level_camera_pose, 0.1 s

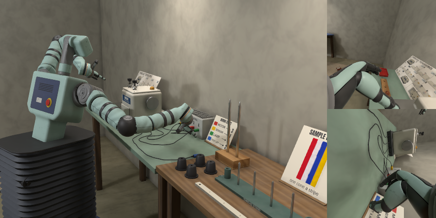R 150 547 1689, 56 79 23, -38 0 92, 27, tips 13 12 104, 13 67 106, 5 36 62. L -409 334 2203, 67 51 54, 64 -1 -77, 81, tips 13 10 103, 18 -89 104, 3 -89 105. Base. Camera 613, 0 24 97, 100 0 0
R538637672556579523462500592027t500500500i500500500m500500500 L398584801567551554564499423081t500500500i500500500m500500500 B500500500

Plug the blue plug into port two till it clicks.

R537639660554582522462501592027
